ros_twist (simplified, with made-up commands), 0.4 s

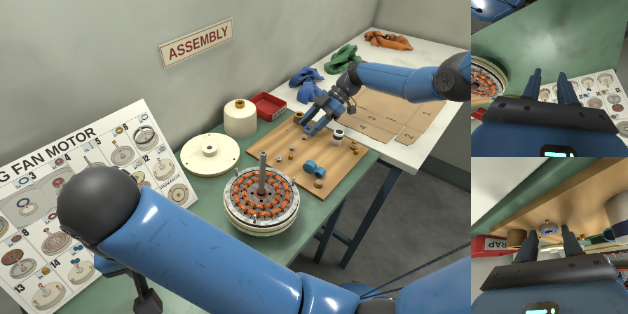R 542 -302 31, 29 63 -72, -91 42 0, 47. L 440 340 176, 13 -7 -99, 50 87 0, 34. Base. Camera 198 372 618, 51 -49 -71, -72 -70 -3

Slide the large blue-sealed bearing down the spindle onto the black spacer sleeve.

right_twist: {linear: {x: 0.000, y: 0.000, z: -0.001}, angular: {x: 0.00, y: 0.00, z: 0.00}}
right_gripper: {position: 0.000}
left_twist: {linear: {x: 0.000, y: 0.000, z: 0.000}, angular: {x: 0.00, y: 0.00, z: 0.00}}
left_gripper: {position: 0.034}
cmd_vel: {linear: {x: 0.000, y: 0.000}, angular: {z: 0.000}}
